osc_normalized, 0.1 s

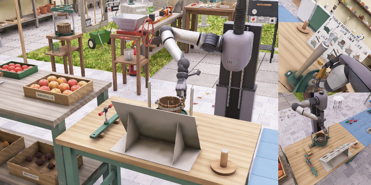R 458 -194 161, 1 17 -99, 100 0 1, 17, tips 12 19 104, 13 60 105, 5 38 53, -8 36 47. Base. Camera 2060 315 938, -82 -40 -40, -43 90 -2

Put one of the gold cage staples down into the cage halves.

[0.000, 0.004, -0.016, 0.000, 0.000, 0.000, 0.95, 0.000, 0.000, 0.000, 0.000, 0.000, 0.000, 0.000, 0.000, 0.000, 0.000, 0.000, 0.000, 0.000, 0.000, 0.000]
